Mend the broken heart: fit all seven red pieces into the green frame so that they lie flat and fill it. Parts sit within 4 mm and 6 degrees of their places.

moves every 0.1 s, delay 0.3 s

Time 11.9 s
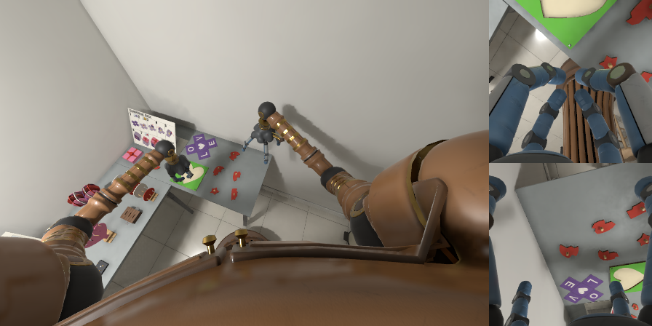C561 R523707392500600500402500481195t500390679i609500679m500609679r391500679e589654312 L407727354500600500540500591024t500522679i522500679m500478679r478500679e358641265

B511546457
B509542461
B508538465
B507533470
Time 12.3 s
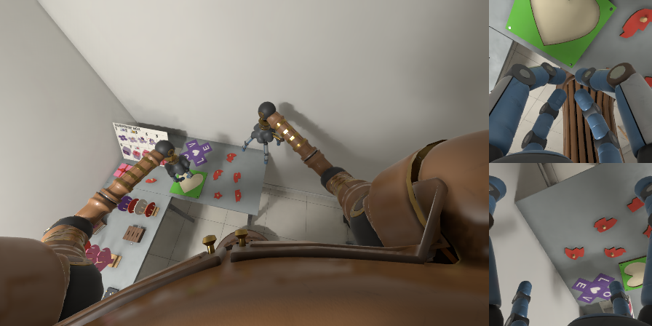C561 R524707392500600500402500481195t500390679i609500679m500609679r391500679e591654313 L407728354500600500540500592024t500522679i522500679m500478679r478500679e361641262

B506527475
B505521480
B503515486
B502510491
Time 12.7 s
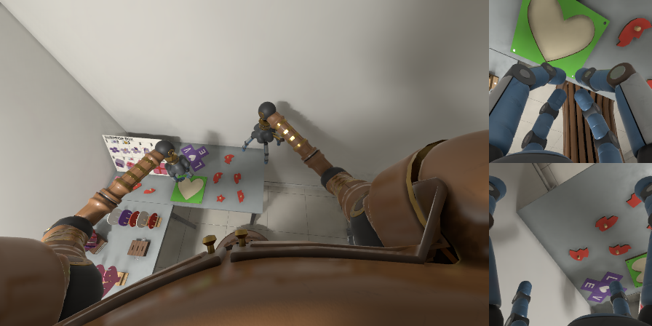C561 R524707392500600500402500481195t500390679i609500679m500609679r391500679e590654312 L407728354500600500540500591024t500522679i522500679m500478679r478500679e360641263

hold
hold
hold
hold
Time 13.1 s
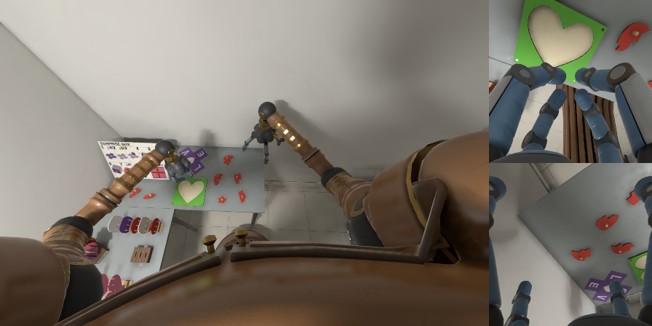C561 R524707392500600500402500481195t500390679i609500679m500609679r391500679e591654313 L407727354500600500540500591024t500522679i522500679m500478679r478500679e361641262

L500499499
R500499499e499501504 Le499500505
Re500503505 Le498502505
Re500504505 Le498505504
